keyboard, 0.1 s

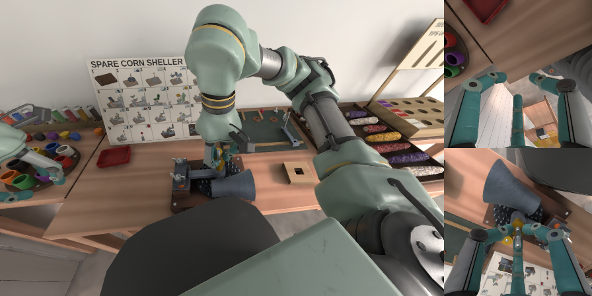R -8 297 243, -1 100 0, -100 -1 -7, 19, tips 0 -17 146, 15 9 146, -15 9 146. L -386 282 164, -1 100 1, 99 1 11, 45, tips 0 30 146, 27 -15 147, -26 -16 146. Base. Head -22 47. Camera 430, 0 73 68, 100 0 0

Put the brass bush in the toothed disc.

R> x11 thumb 0 3 -3 index -5 -3 -4 middle 5 -3 -4
